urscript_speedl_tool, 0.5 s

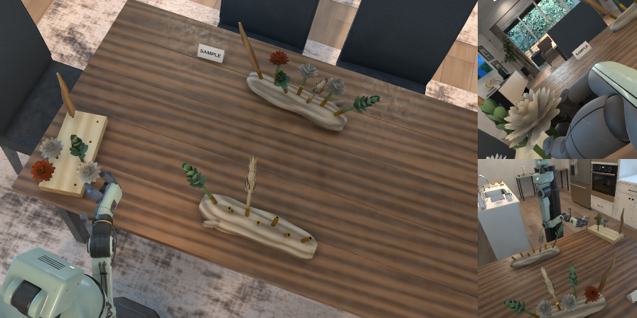R -356 1608 742, -66 21 72, 73 -4 68, 5, tips 19 41 148, 31 65 150, 9 68 150, -13 52 68. Camera 1746, 8 89 46, 100 -9 0

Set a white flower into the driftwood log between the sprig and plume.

speedl(in_tool([-0.023, 0.097, -0.115, 0.12, 0.04, -0.12]), a=5)
rq_move(255)
set_thumb([0.000, 0.000, 0.000])
set_index([0.000, 0.000, 0.000])
set_middle([0.000, 0.000, 0.000])
set_ring([0.000, 0.000, 0.000])
